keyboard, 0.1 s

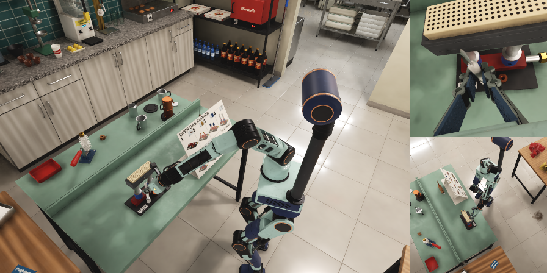R -282 1081 814, -58 76 29, 46 1 89, 13. Base. Camera 1199, 1 66 75, 100 -1 0

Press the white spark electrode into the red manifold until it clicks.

> f2 x13
